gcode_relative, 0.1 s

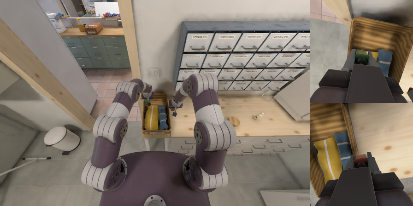R 519 -152 133, 34 -1 -94, -1 -100 1, 36. L 617 60 117, 33 0 -95, 0 -100 0, 36. Base. Head 0 52. Camera 20 0 825, 62 0 -78, 0 -100 0

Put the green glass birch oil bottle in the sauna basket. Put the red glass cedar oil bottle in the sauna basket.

T1 G91 G1 X0.0 Y0.0 Z0.0 A0.0 B0.0 C0.0 S32.3
T2 G91 G1 X11.2 Y-1.9 Z-6.3 A0.0 B0.0 C0.0 S32.5
